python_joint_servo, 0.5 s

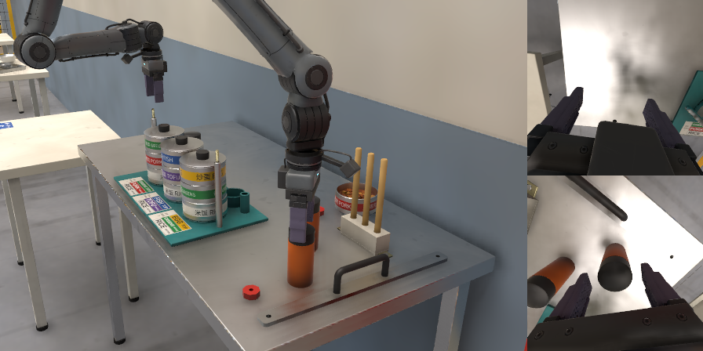R joints 40 84 -89 77 -41 5 -53, 268 -651 127, 1 0 -100, -66 -75 -1, 75. L joints -29 -5 10 128 4 -99 -15, 257 296 179, 0 0 -100, 0 -100 0, 94. Torso joints 681. Base. Camera -196 -1390 583, 42 82 -38, 89 -46 0
right.servo_j([0.703, 1.461, -1.556, 1.340, -0.715, 0.093, -0.928])
right.gripper.move(0.075)
left.servo_j([-0.507, -0.082, 0.168, 2.238, 0.071, -1.725, -0.257])
left.gripper.move(0.094)
torso.move(0.681)
base.move(0.000, 0.000, 0.000)

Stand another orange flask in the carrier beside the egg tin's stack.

right.servo_j([0.670, 1.397, -1.569, 1.262, -0.672, 0.111, -0.932])
right.gripper.move(0.035)
